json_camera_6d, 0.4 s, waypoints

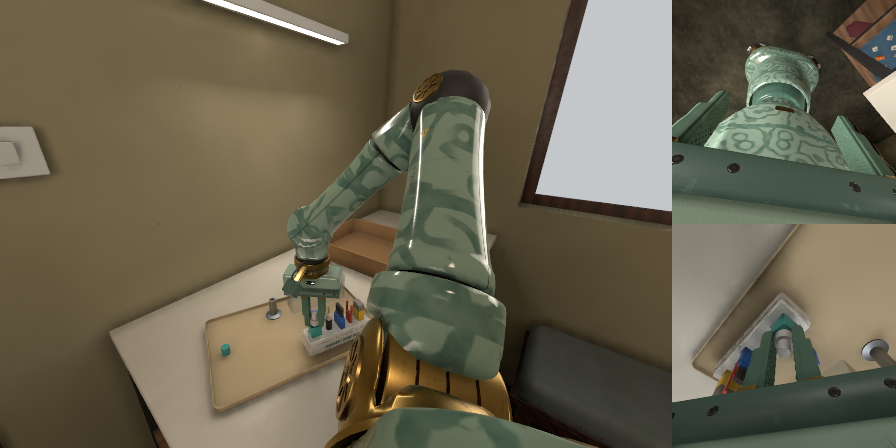R -46 204 570, 0 94 35, -99 -4 10, 18. L -186 253 -9, 12 93 34, 16 -36 92, 110. Base. Head -81 21. Camera 469, 0 -93 -35
{"right": {"position": [-0.046, 0.204, 0.570], "rotation": [-0.108, 0.352, -0.930, -0.994, -0.035, 0.102], "gripper": 0.018}, "left": {"position": [-0.186, 0.253, -0.009], "rotation": [-0.979, 0.057, 0.193, 0.161, -0.357, 0.920], "gripper": 0.110}, "base": [0.000, 0.000, 0.000], "head": [-1.407, 0.363]}

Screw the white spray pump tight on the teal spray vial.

{"right": {"position": [-0.045, 0.204, 0.570], "rotation": [-0.107, 0.352, -0.930, -0.994, -0.033, 0.102], "gripper": 0.033}, "left": {"position": [-0.186, 0.253, -0.009], "rotation": [-0.980, 0.053, 0.191, 0.160, -0.358, 0.920], "gripper": 0.110}, "base": [0.000, 0.000, 0.000], "head": [-1.407, 0.363]}
